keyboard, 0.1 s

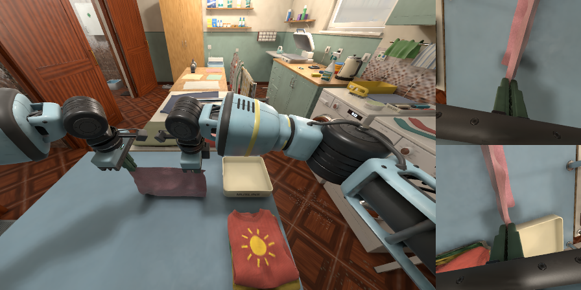R -67 355 316, 0 98 20, 0 -20 98, 2. L -281 354 323, 1 98 21, -1 21 -98, 2. Base. Head 0 39. Camera 1348, 0 63 78, 100 0 0

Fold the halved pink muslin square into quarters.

R> f7 s7 x2 L> f7 s8 x2
